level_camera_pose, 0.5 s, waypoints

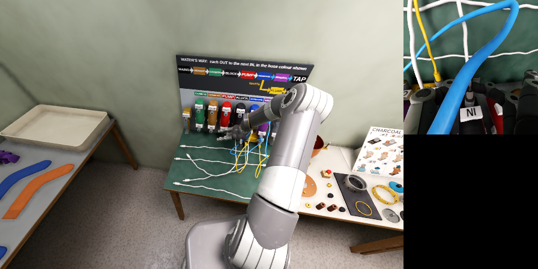R 225 841 708, -11 94 33, -97 -17 17, 3, tips 0 -16 156, 30 117 164, 0 10 157, -30 119 162. Base. Head -8 48. Camera 1712, 0 74 67, 100 0 0
R556710427489594533403483517003t500500500i500500500m500500500r500500500 B500500500 E500500

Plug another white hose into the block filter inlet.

R557709431489594533403483517000t500508497i500488508m500490496r500485510
